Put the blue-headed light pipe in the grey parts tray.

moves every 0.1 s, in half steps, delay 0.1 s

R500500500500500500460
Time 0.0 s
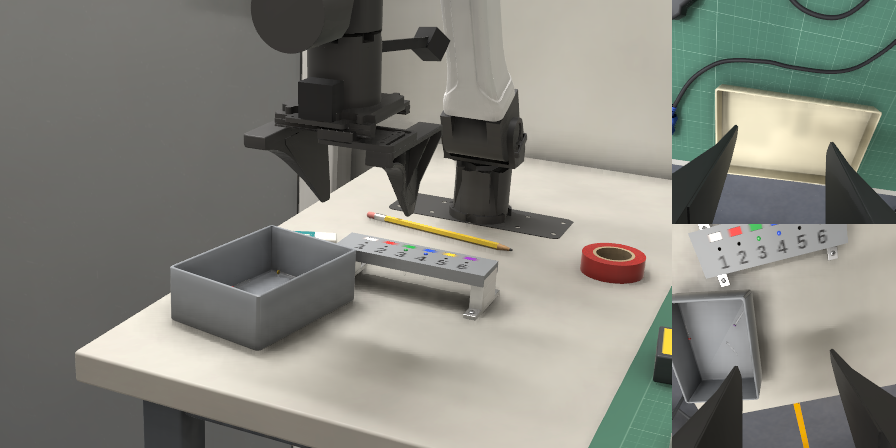C520 R510577473501600501590499456075 L643576409500600501590501456075

R506500510500498500460
R519500524500496500460
R536504547499494502468
R553506566496490503500
R561516572496488503500
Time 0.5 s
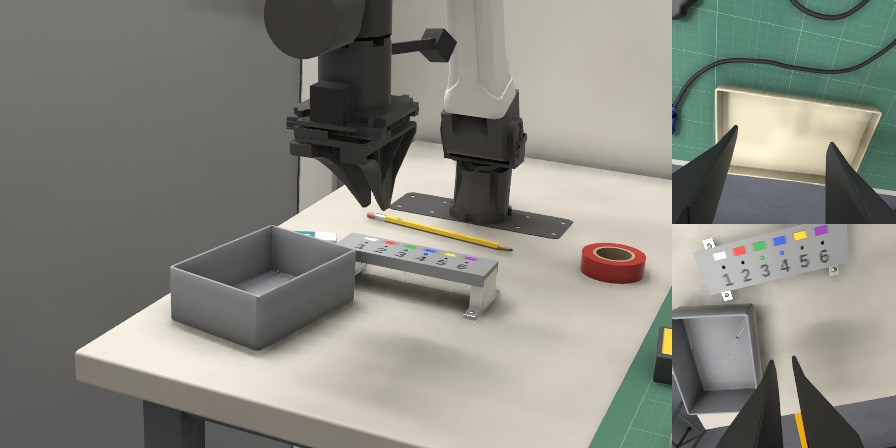C520 R514578478502600502591499458015 L643576409500600501590501456075

R558532573496486503500
R545544559499488502500
R531548540499492502500
R516538520
hold
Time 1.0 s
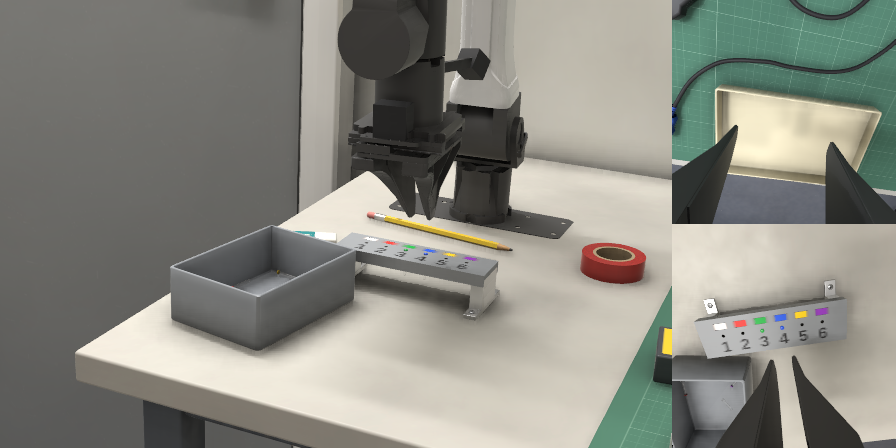C520 R524585490501600501593499464015 L643576409500600501590501456075

hold
hold
R501502503
R503514506498498504500
R506528510499498506500
R508532511
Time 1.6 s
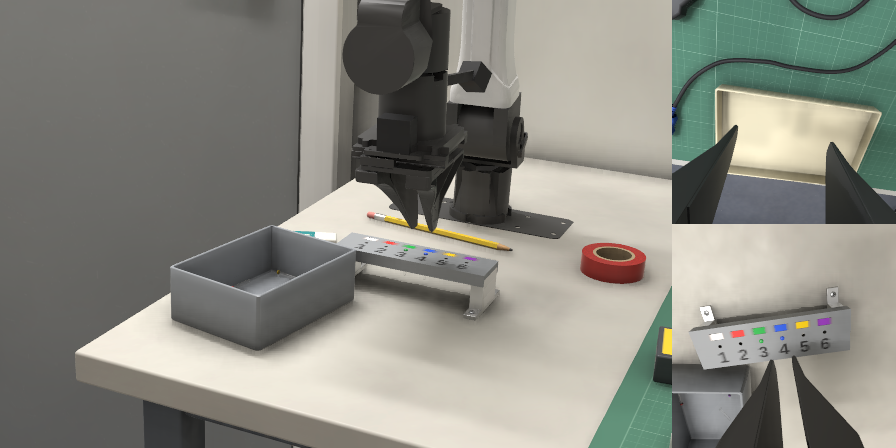C520 R524587491501600501593499464015 L643576409500600501590501456075

R504526509497500505500
R502514505
R501506503
hold
hold
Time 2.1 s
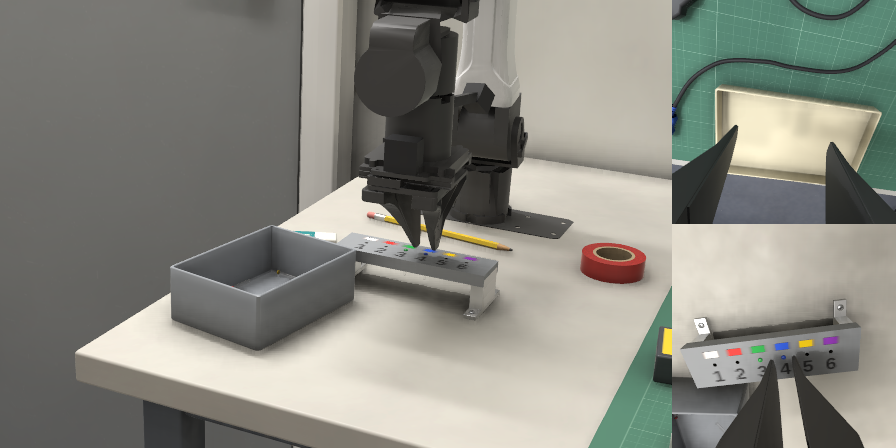C520 R525593493499600500594501465015 L643576409500600501590501456075

R502510501502502501495
R501518503504502500500
R501522503
R499522502
R501522503
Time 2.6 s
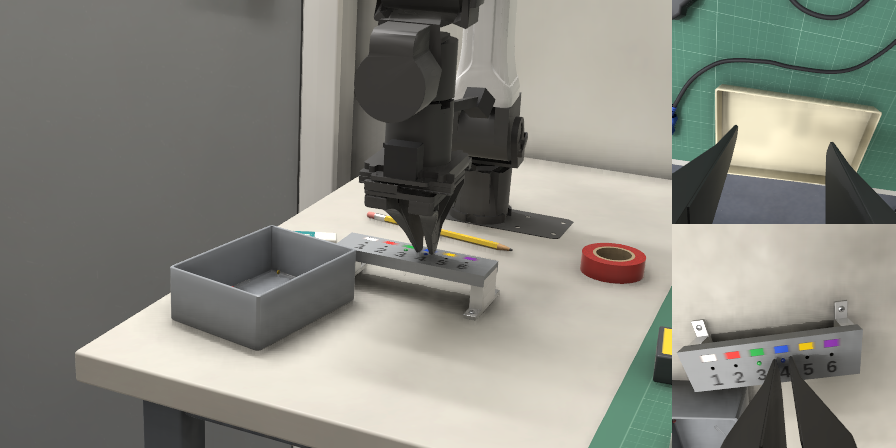C520 R525594493499600500593501464010 L643576409500600501590501456075

R501524503
hold
hold
R501524503504500500496
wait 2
R501524503504502500497
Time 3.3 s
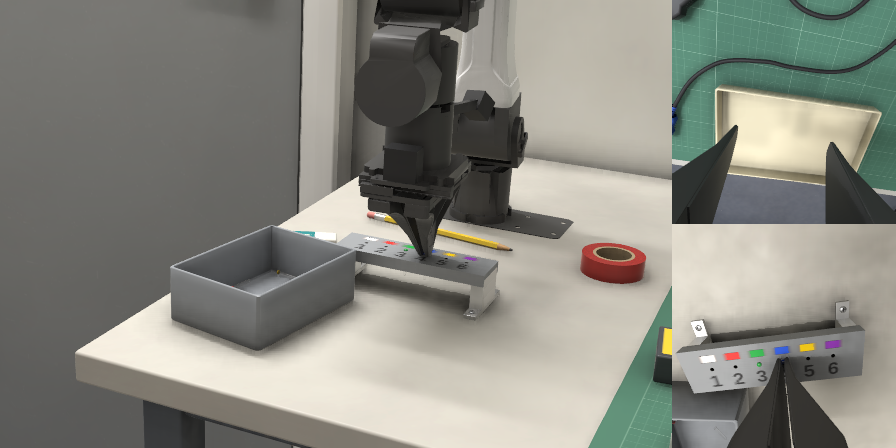C520 R525594493499600501594501465003 L643576409500600501590501456075

hold
hold
R501524503504500500508
hold
hold
hold
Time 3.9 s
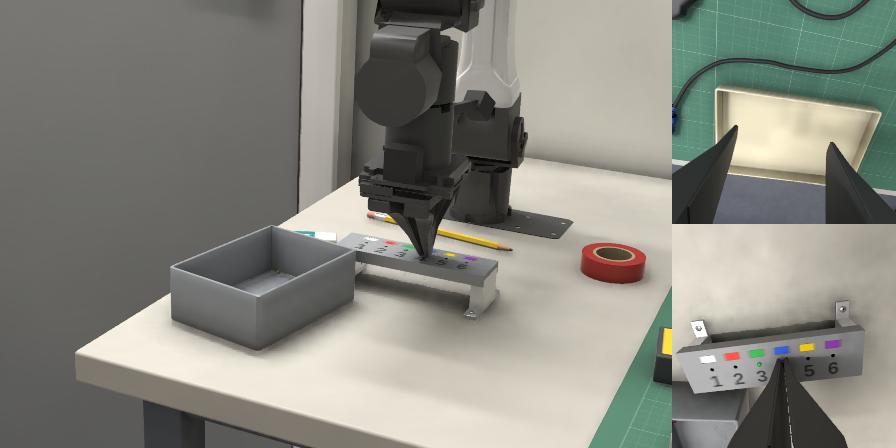C520 R525594493499600501593502464003 L643576409500600501590501456075

hold
R500510500500500500500
R499498497497500501500
R499492497
R499490497
R497488496
R498484495
R500478496
R497474496
R497474496
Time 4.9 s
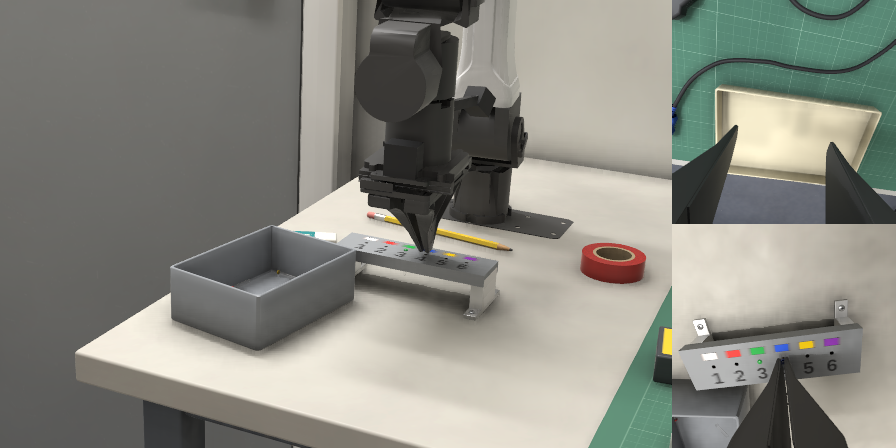C520 R525593493499600501593501464003 L643576409500600501590501456075

R500472496
R499470497
R499466497
R499464497
R496462495
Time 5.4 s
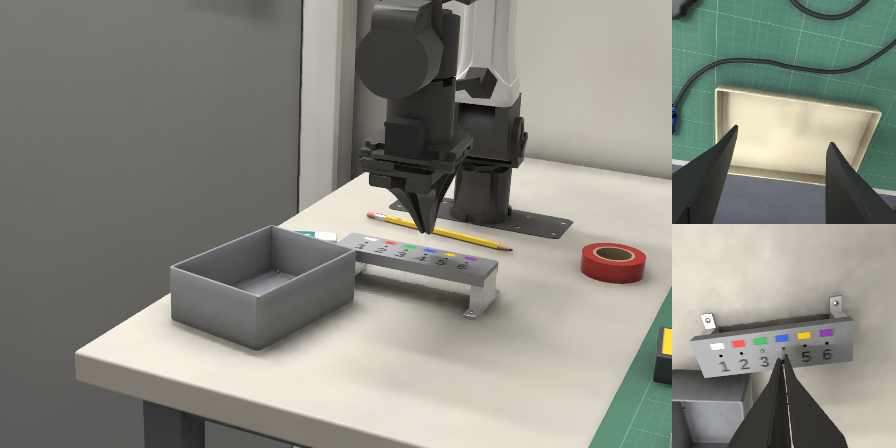C520 R525589493499600501593501464003 L643576409500600501590501456075

R483460493496500503500
R465460490494504503500
R434466484486512508500
R407474478480522512500
R388482475476528514500
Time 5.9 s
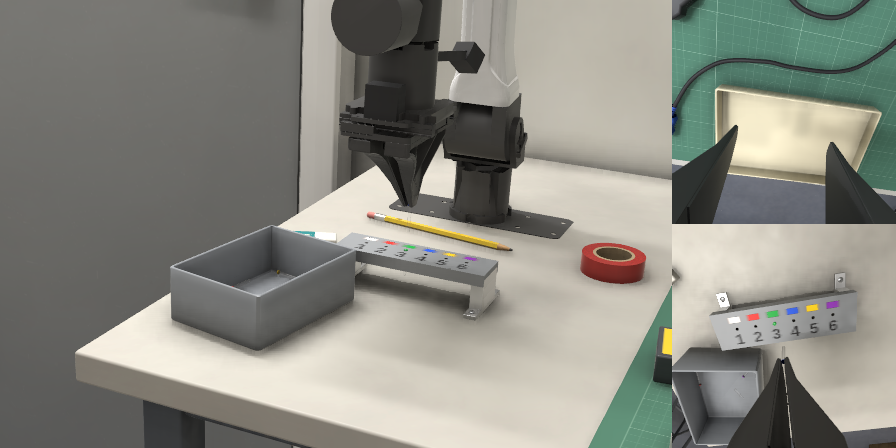C520 R518581491496600496592502460003 L643576409500600501590501456075

R379488472474532518500
R375496470474532518500
R379504472475530516500
R398512478478526515500
R422518484483520511500
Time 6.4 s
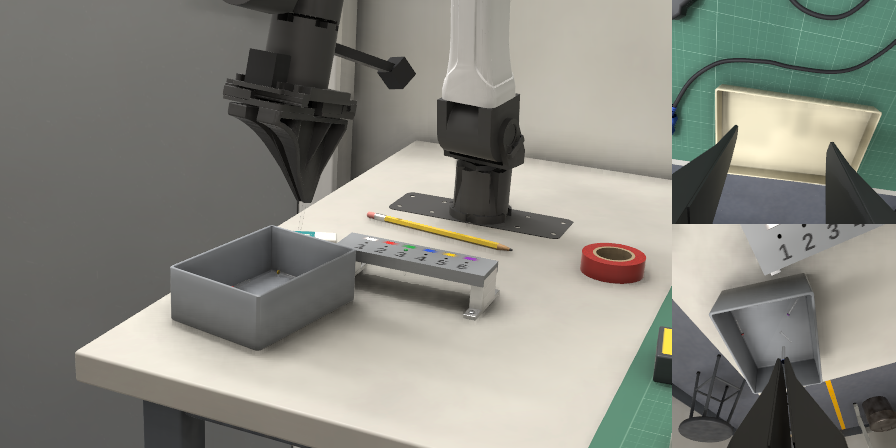C520 R497580486483597482581503442003 L643576409500600501590501456075

R451514489487514507500
R477514496
hold
hold
R499530502
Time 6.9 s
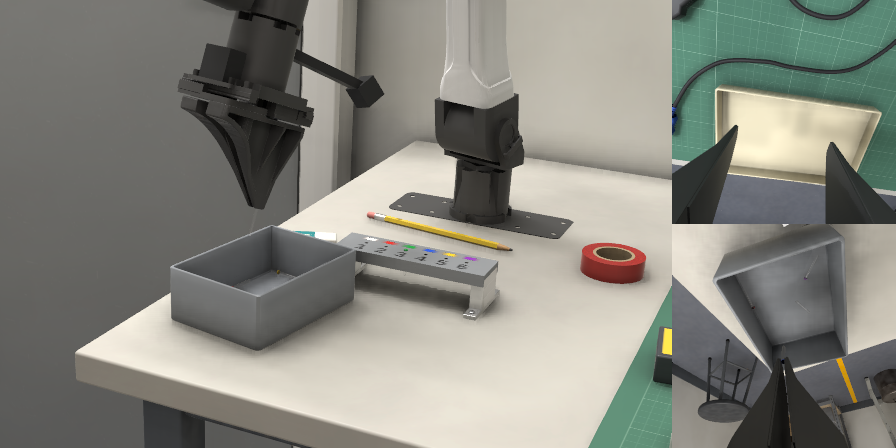C520 R486581484475594475576503435003 L643576409500600501590501456075

R498550504
R498566504
R498568504
R499562502
R501554503
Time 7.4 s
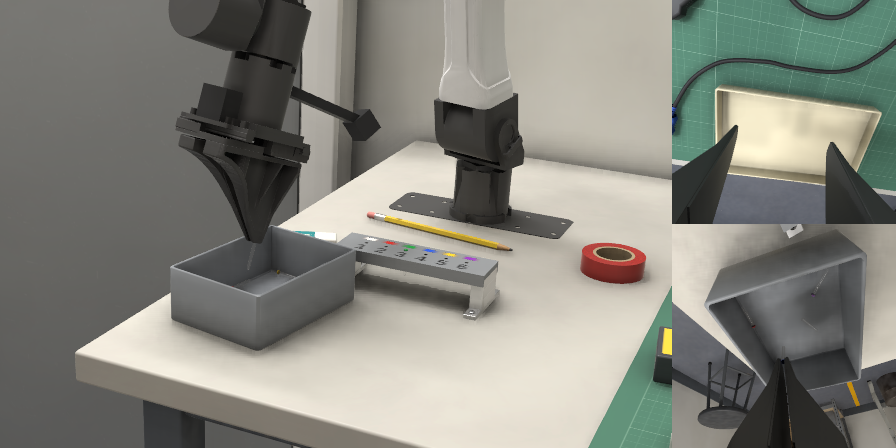C520 R486590484476594476575502434003 L643576409500600501590501456075

R503544504
R504536502
hold
hold
hold
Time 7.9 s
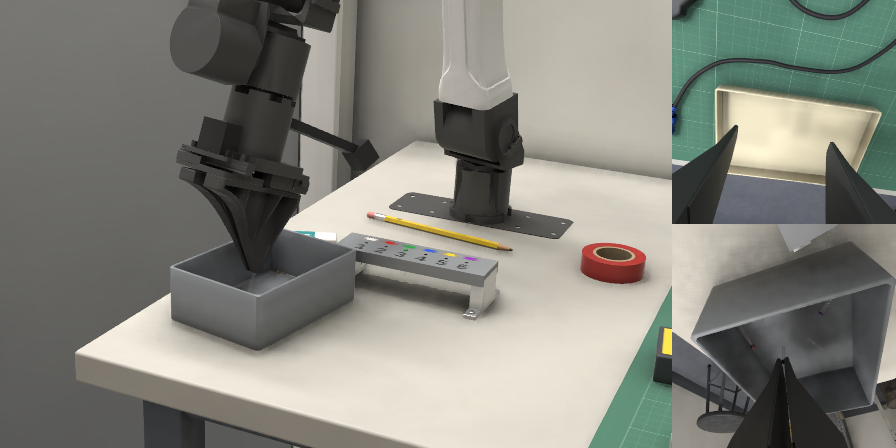C520 R486596484476594476575502434003 L643576409500600501590501456075

R502512501501500498513
hold
hold
hold
R504508502
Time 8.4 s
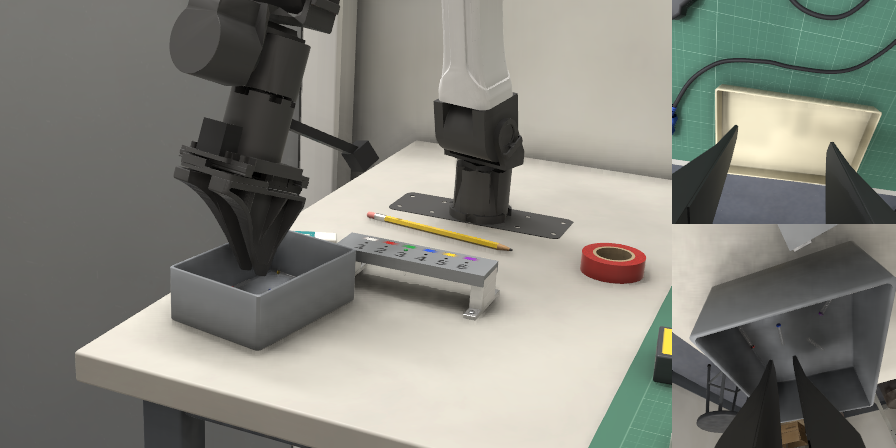C520 R485596484475594476575502434016 L643576409500600501590501456075

R504500502
R501486503
R501464503
R498440499
R496416495
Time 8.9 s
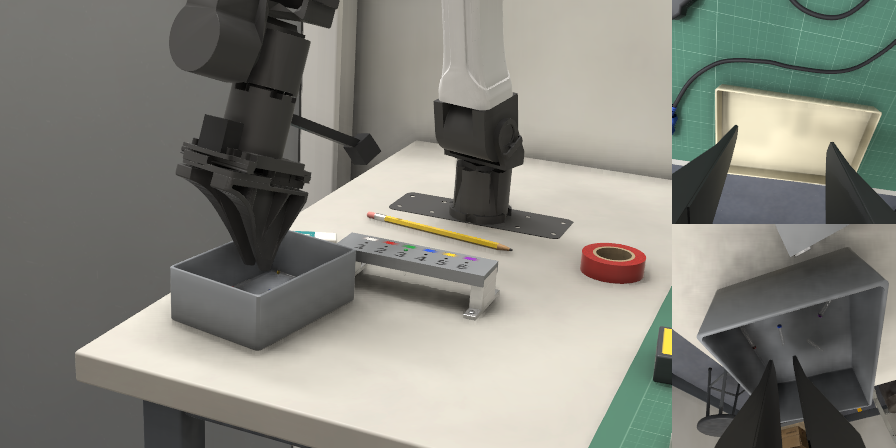C520 R486595485477595477575502434016 L643576409500600501590501456075

R496404495
R497408496
R498424499
R499448502
hold
